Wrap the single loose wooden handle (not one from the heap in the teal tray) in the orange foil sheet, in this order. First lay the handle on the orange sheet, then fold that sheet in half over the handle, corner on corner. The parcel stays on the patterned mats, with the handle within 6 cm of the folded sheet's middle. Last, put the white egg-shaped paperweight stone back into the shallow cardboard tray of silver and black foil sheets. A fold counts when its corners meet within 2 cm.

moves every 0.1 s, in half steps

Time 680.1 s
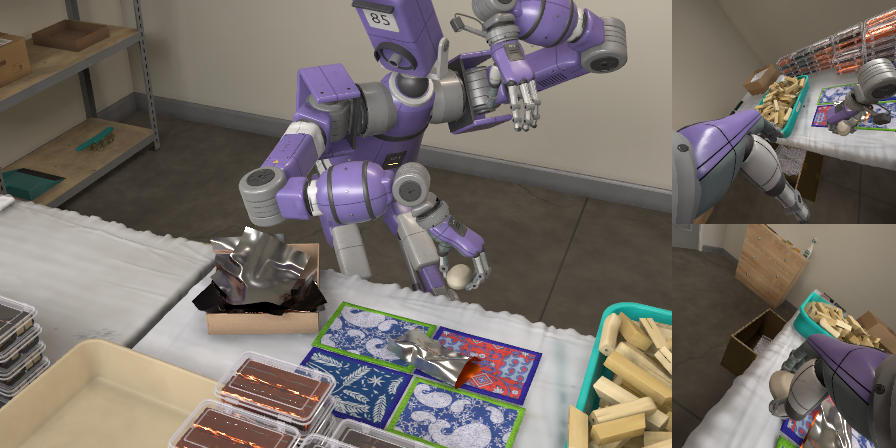C531 R555724583500600500594500466035t516520624i521568626m504571626r488568622e462693604 L580662629500600500465500594096t515512623i521394624m504394625r487393622e638643673

R436430499500512500500
R416460502500514500500
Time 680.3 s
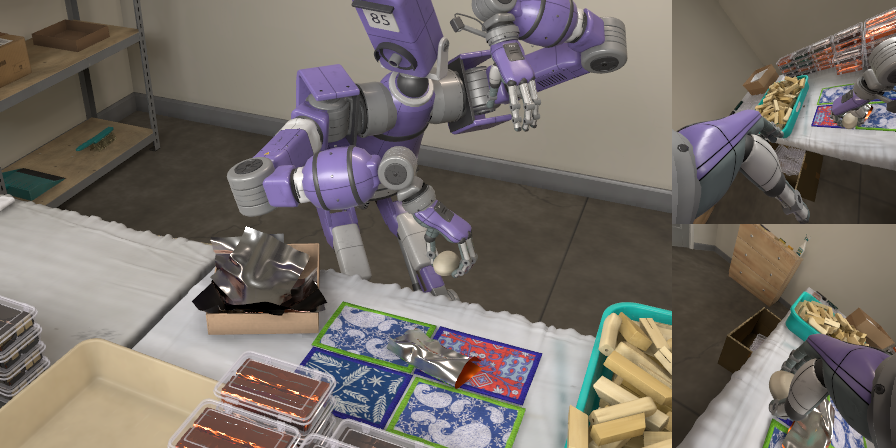C531 R550719582500600500593500462035t516520624i521568626m504571626r488567621e456688606 L580662629500600500465500594096t515512623i521394624m504394625r487393622e638643673

R402480503500516500500
R399494502501516502500
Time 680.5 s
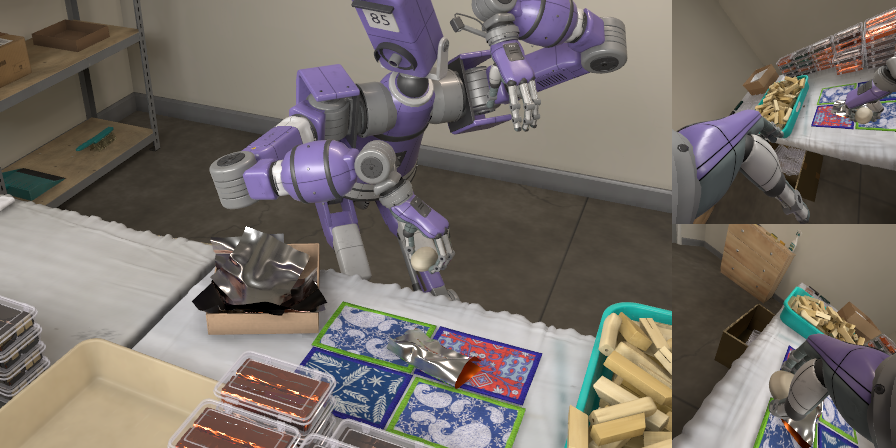C531 R536716583500600499589500455035t516520624i521568626m504570626r488567621e447687611 L580662629500600500465500594096t515512623i521394624m504394625r487393622e638643673

R398498500501516502500
R400500499500514500500
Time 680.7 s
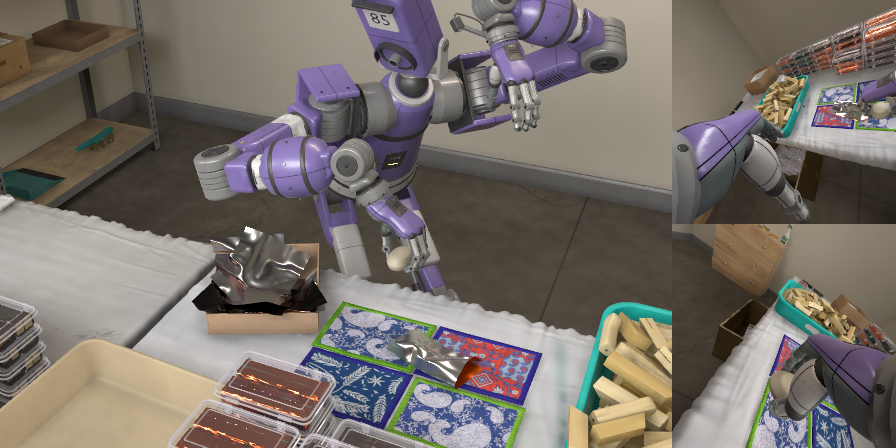C531 R528716583500600500587500451035t516520624i521568626m504570626r488567621e438687618 L580662629500600500465500594096t515512623i521394624m504394625r487393622e638643673

R398500500500514500500
R399500502501514502500
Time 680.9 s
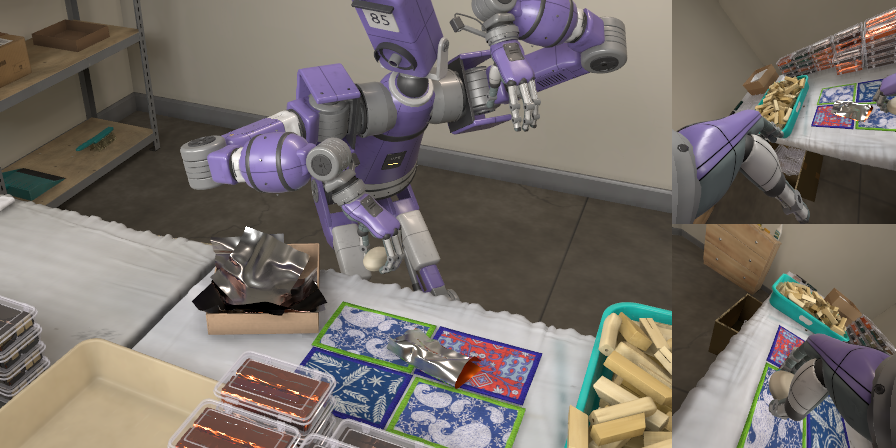C531 R517716583500600499584499446035t516520624i521568626m504570626r488567621e430685626 L580662629500600500465500594096t515512623i521394624m504394625r487393622e638643673

R396500502501516502500
R398498500500516500500
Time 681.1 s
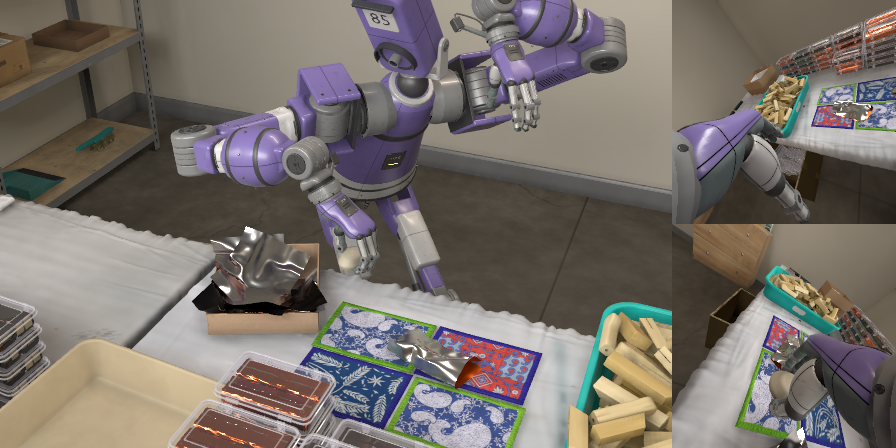C531 R505717583500600500581500441035t516520624i521568626m504570626r488567621e424683636 L580662629500600500465500594096t515512623i521394624m504394625r487393622e638643673

R400498504500516500500
R400500511500516500500
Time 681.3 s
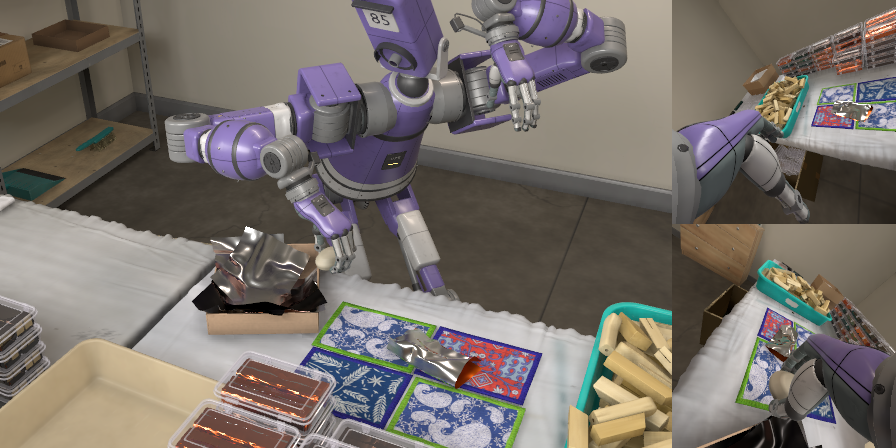C531 R494716583500600499577499437035t516520624i521568626m504570626r488567621e419680645 L580662629500600500465500594096t515512623i521394624m504394625r487393622e638643673

R400500524501516502500e467480596
R404500537501516502500
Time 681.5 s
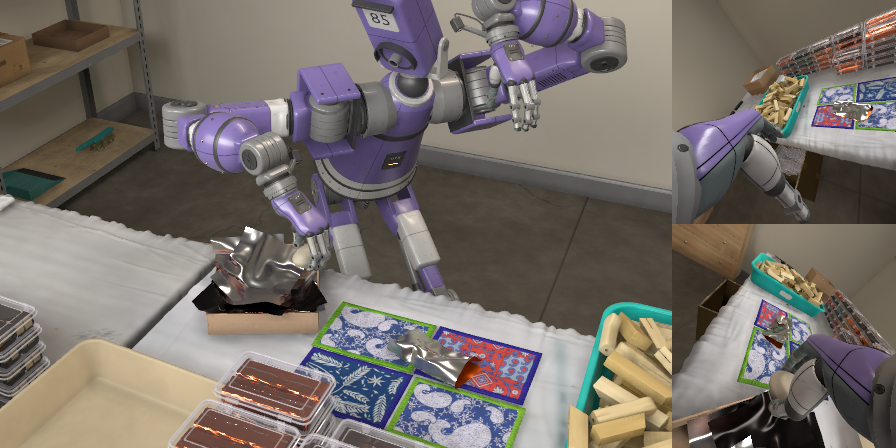C531 R481716587500600500572500431035t516520624i521568626m504570626r488567621e415678656 L580662629500600500465500594096t515512623i521394624m504394625r487393622e638643673

R410504546500516500500
R421512550501514502500
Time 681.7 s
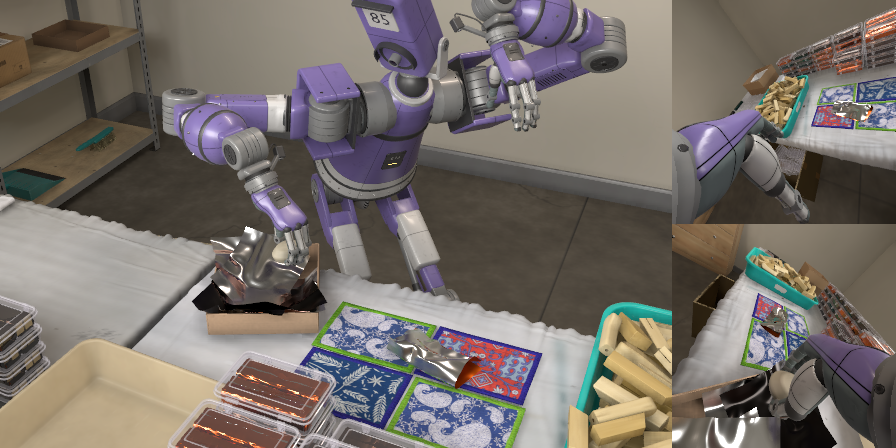C531 R471717592500600499568499427034t516520624i521568626m504570626r488567621e413676667 L580662629500600500465500594096t515512623i521394624m504394625r487393622e638643673

R430524544501512502500
R446538530500510500500
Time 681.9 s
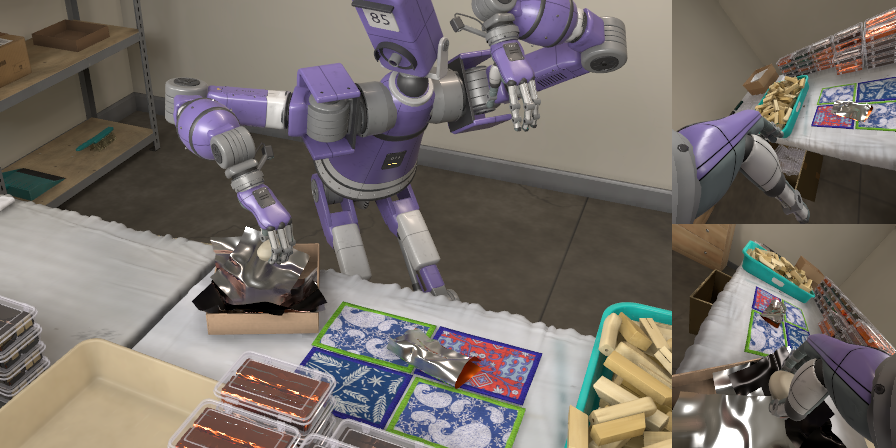C531 R466719596500600499566500425034t516520624i521568626m504570626r488567621e413674678 L580662630500600500465500594096t515512623i521394624m504394625r487393622e638643673

R463544516502508499500e502502538
R477542509e501504516
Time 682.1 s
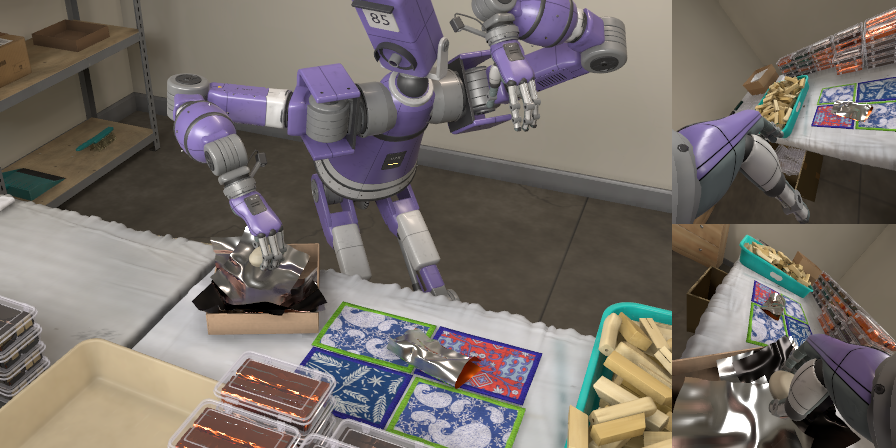C531 R461726598500600500563500422034t516520624i521568626m504570626r488567621e413674682 L580662630500600500465500594096t515512623i521394624m504394625r487393622e638643673

R488528504501502502500e500502507
R496512501
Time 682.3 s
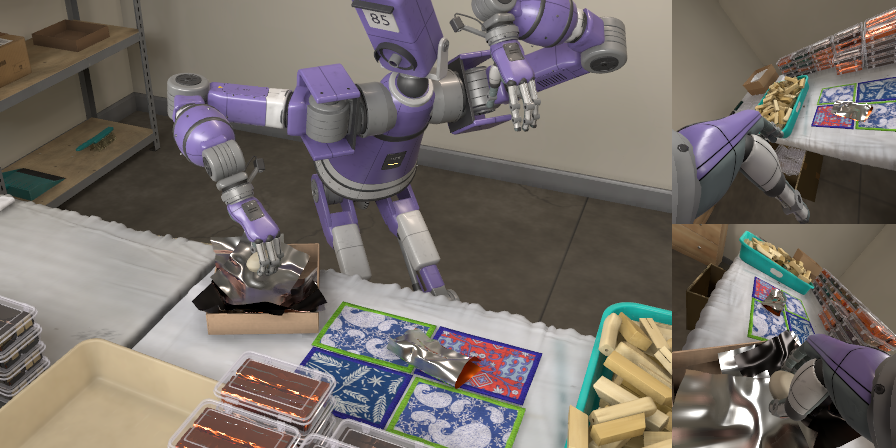C531 R460728598500600500562500422034t516520624i521568626m504570626r488567621e413674683 L580662629500600500465500594096t515512623i521394624m504394625r487393622e638643673

R500502500
Rt499513498i500493498m501494498
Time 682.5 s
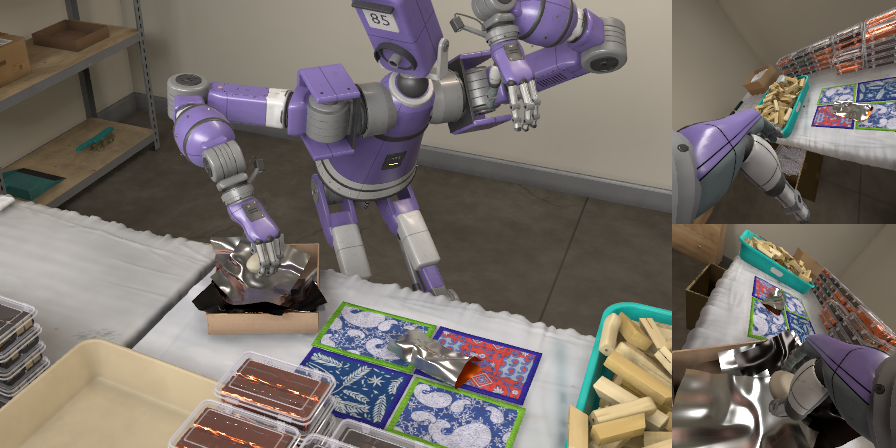C531 R460728598500600500562500422034t516520624i521568626m504570626r488567621e413674683 L580662629500600500465500594096t515512623i521394624m504394625r487393622e638643673

hold
R500508500
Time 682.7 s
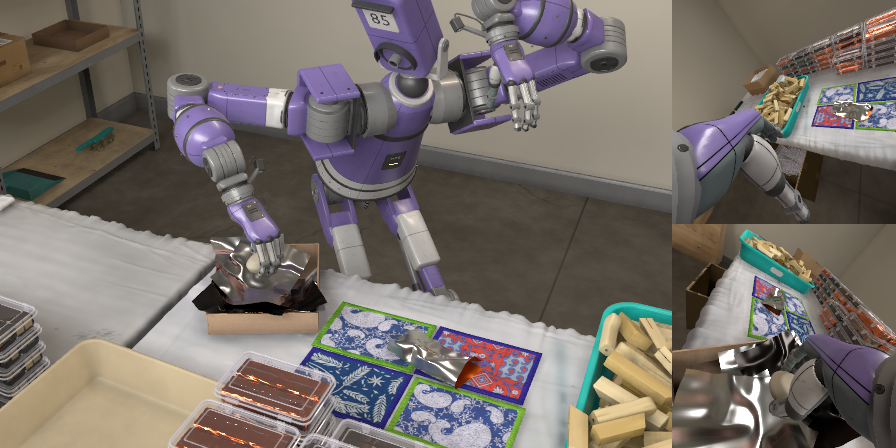C531 R460728598500600500562500422034t515520624i521568626m504570625r488567621e413674683 L580662629500600500465500594096t515512623i521394624m504394625r487393622e638643673

R500526500
R500538500
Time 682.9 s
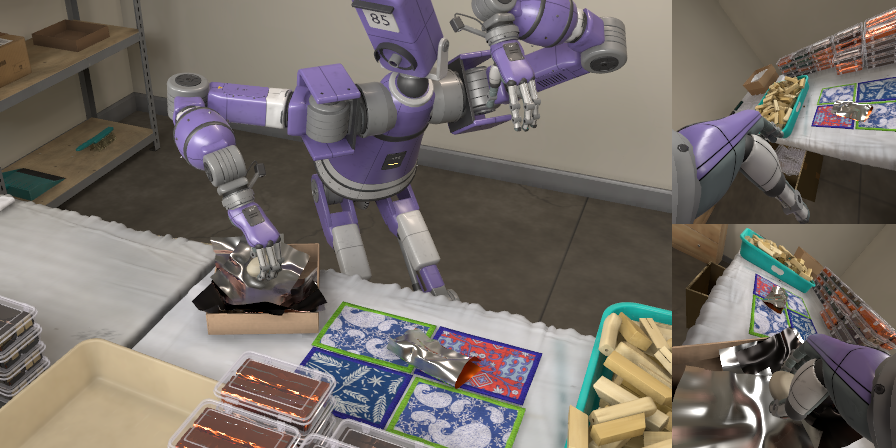C531 R460732598500600500563500422035t515519624i521568625m504570625r488567621e413674683 L580662629500600500465500594096t515512623i521394624m504394625r487393622e638643673

R500542500
R500542500
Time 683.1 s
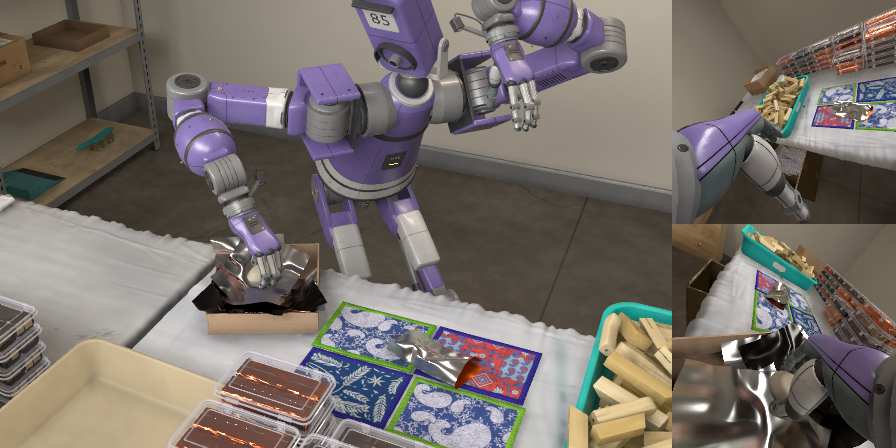C531 R460737598500600500562500422035t515519624i521568625m504570625r488567621e413674682 L580662629500600500465500594096t515512623i521394624m504394625r487393622e638643673

R500538500
R500532500
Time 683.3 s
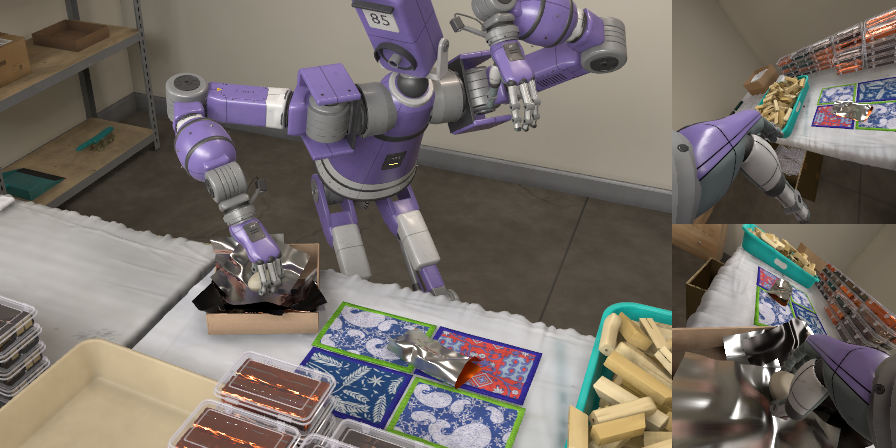C531 R460741598500600500563500422035t515519624i521568625m504570625r488567621e413674681 L580662629500600500465500594096t515512623i521394624m504394625r487393622e638643673

R500524500
R500514500
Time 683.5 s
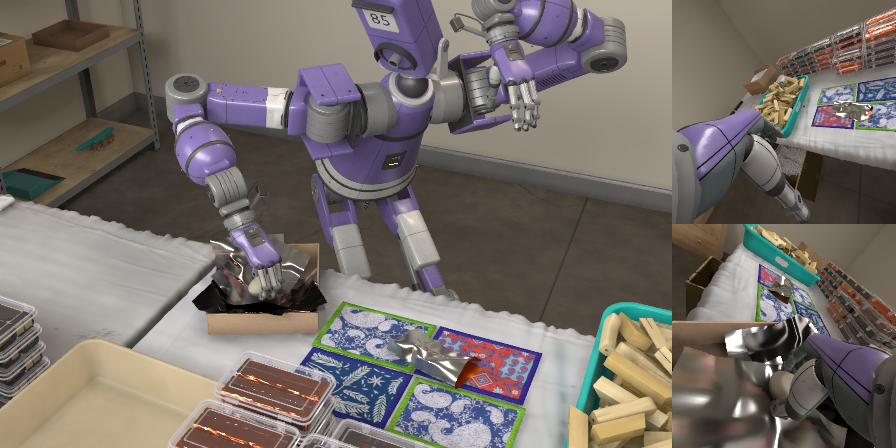C531 R460743598500600500563500422035t515519624i521568625m504570625r488567621e413674680 L580662629500600500465500594096t515512623i521394624m504394625r487393622e638643673

Rt501515497i499492498
hold
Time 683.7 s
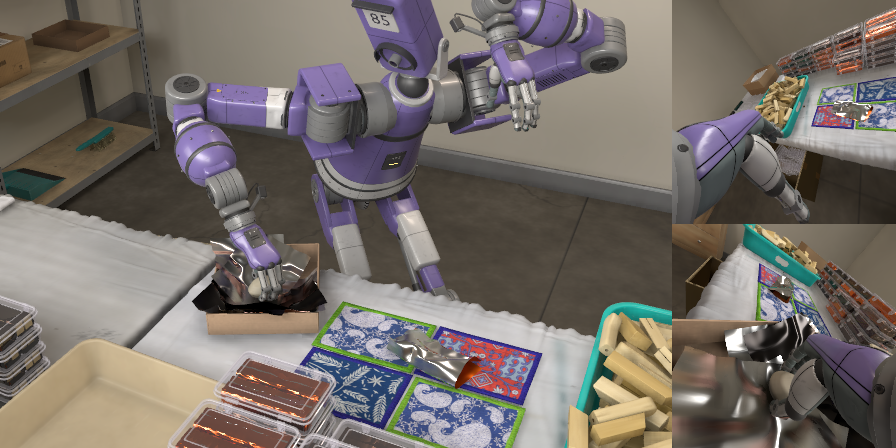C531 R460744598500600500562500422034t515520624i521568625m504570625r488567621e413674680 L580662629500600500465500594096t515512623i521394624m504394625r487393622e638643673

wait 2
R500500500
hold
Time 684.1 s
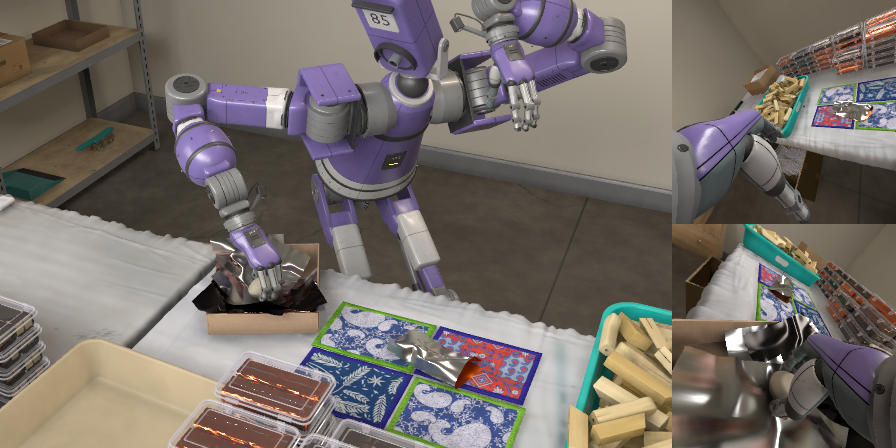C531 R460744598500600500562500422034t515520624i521568625m504570625r488567621e413674680 L580662629500600500465500594096t515512623i521394624m504394625r487393622e638643673

R500502500t500512498i500495499m500496499r500501500
R500504500t500501500i500506500m500506500r500510501
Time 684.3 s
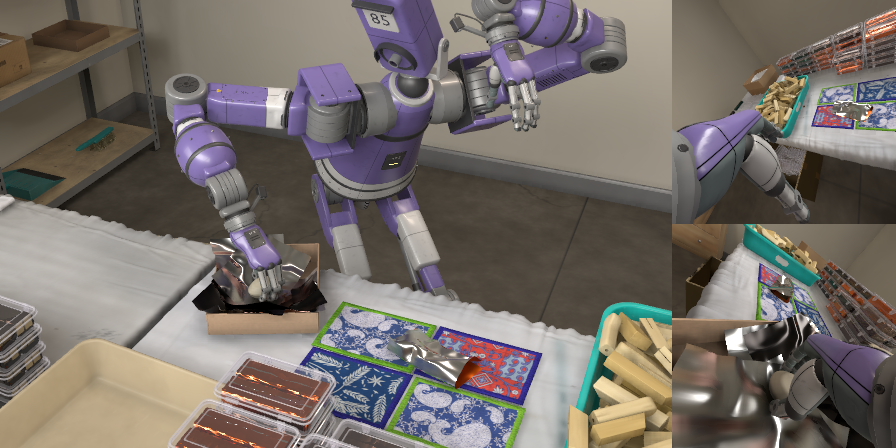C531 R460744598500600500562500422035t515520624i521568626m504571626r488568622e413674680 L580662629500600500465500594096t515512623i521394624m504394625r487393622e638643673

R500504500t500488500i500518500m500514500r500518501
Rt500484500i500519500m500518500
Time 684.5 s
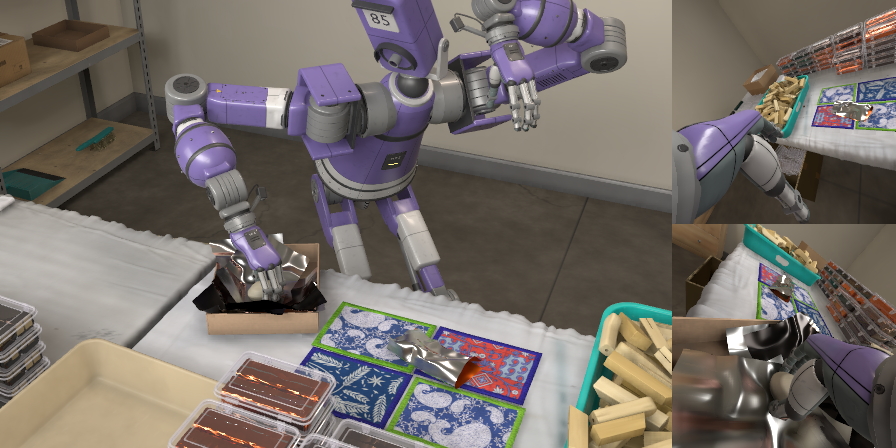C531 R460744598500600500562500422049t515515625i521579626m504579626r488580623e413674679 L580662630500600500465500594096t515512623i521394624m504394625r487393622e638643673

Rt500482500i500516500m500517500r500513499
Rt500491500m500513499r500508499
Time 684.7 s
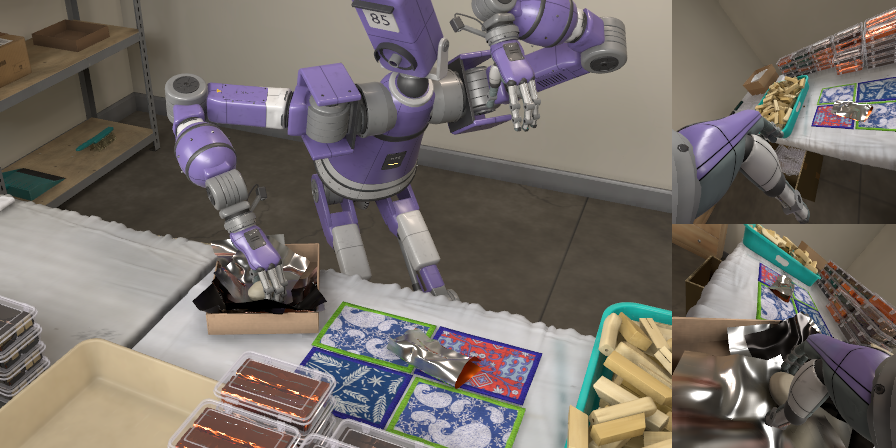C531 R460744598500600500562500422070t515504625i521588626m504590626r488587622e413674679 L580662630500600500465500594096t515512623i521394624m504394625r487393622e638643673

R500490500
R500474500e500506510
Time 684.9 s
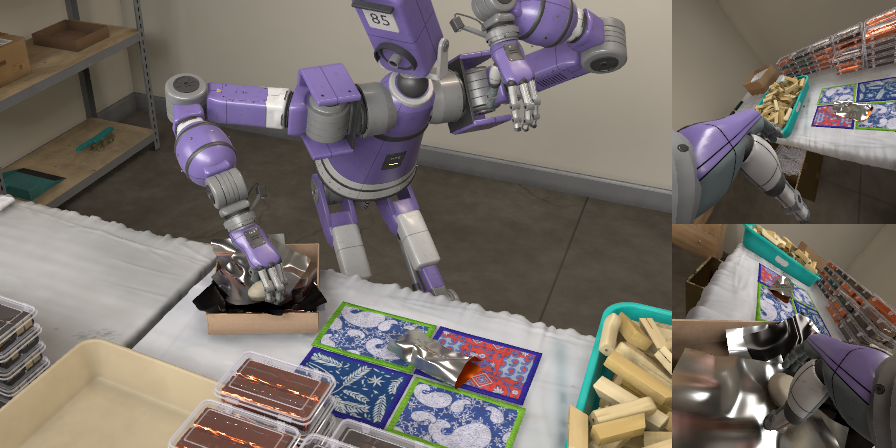C531 R460743598500600500563500422075t515502625i521590626m504595625r488590622e413674680 L580662629500600500465500594096t515512623i521394624m504394625r487393622e638643673

R500454500t500504500i500499500m500499500r500496500
R500432500t500509500i500496500m500495500
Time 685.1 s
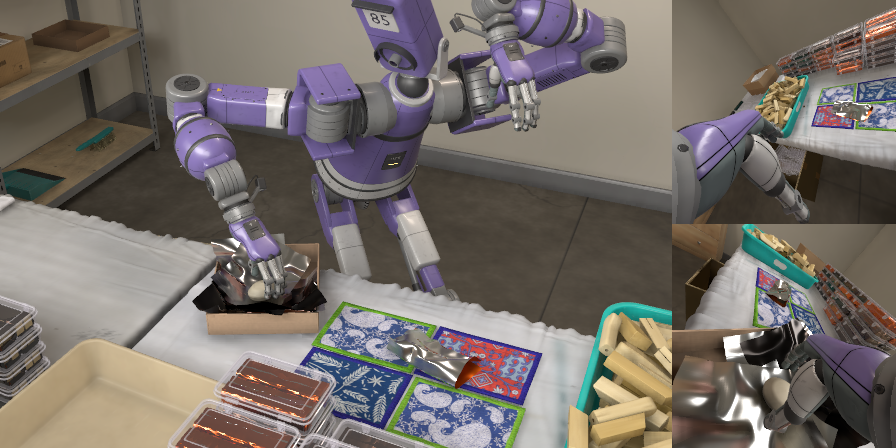C531 R460739598500600500562500422074t515503625i521590626m504595625r488590622e413674681 L580662629500600500465500594096t515512623i521394624m504394625r487393622e638643673

R503416505t500501500i500500499m500497501r500501500
R508408511i500501500m500497501
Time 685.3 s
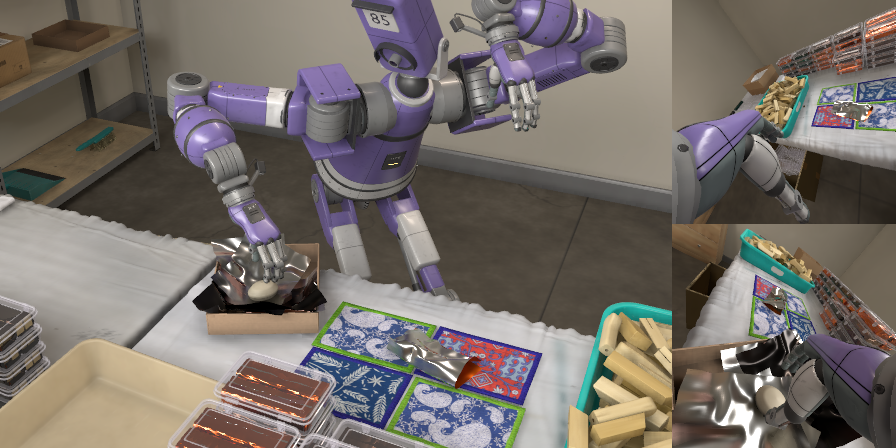C531 R460727599500600500562500422068t515507625i521588625m504591625r488589622e413673683 L580662629500600500465500594096t515512623i521394624m504394625r487393622e638643673

R511414519e501500519
R514426527m500499500r500501500e500504522
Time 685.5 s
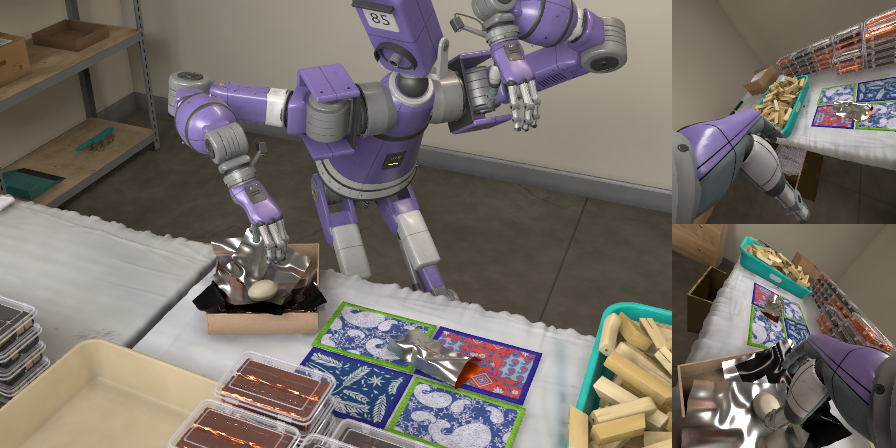C531 R461718601500600500563500422071t515505625i521590626m504590626r488590622e413673685 L580662630500600500465500594096t515512623i521394624m504394625r487393622e638643673

R514446527
R514458524
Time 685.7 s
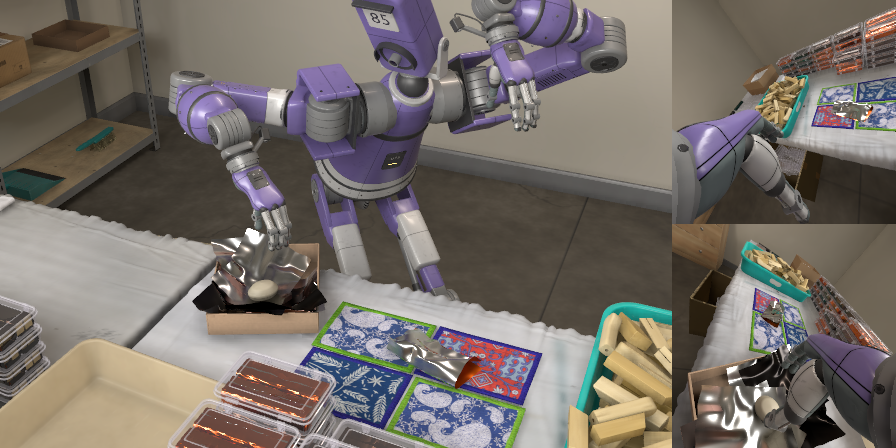C531 R462714604499600500562500422071t515504625i521590626m504590626r488591622e414673687 L580662630500600500465500594096t515512623i521394624m504394625r487393622e638643673

R511474516
R505490507
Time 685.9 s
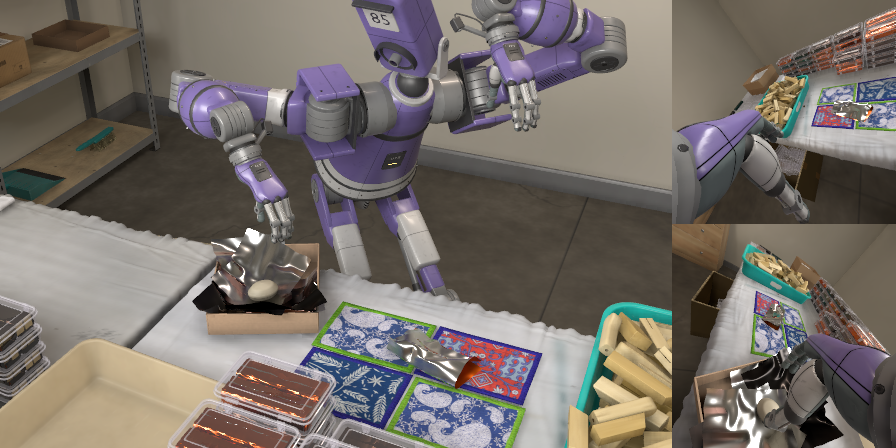C531 R464710606499600500562500422071t515504625i521590626m504590625r488591622e414673688 L580662630500600500465500594096t515512623i521394624m504394625r487393622e638643673

hold
hold
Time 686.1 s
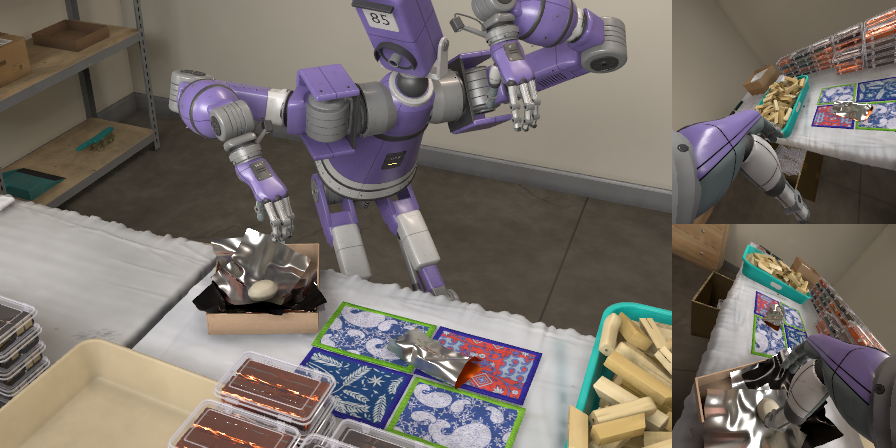C531 R464710606500600500562500422071t515504625i521590626m504590625r488591622e414673688 L580662629500600500465500594096t515512623i521394624m504394625r487393622e638643673

hold
hold
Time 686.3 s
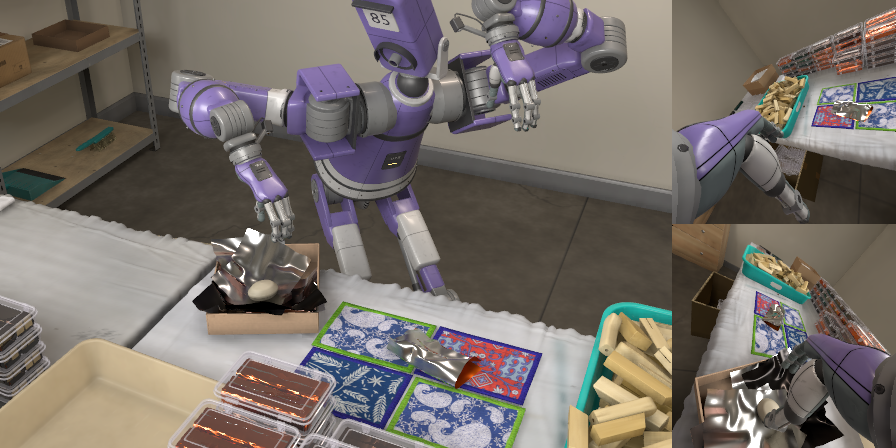C531 R464710606500600500562500422071t515504625i521590626m504590625r488591622e414673688 L580662629500600500465500594096t515512623i521394624m504394625r487393622e638643673

hold
hold
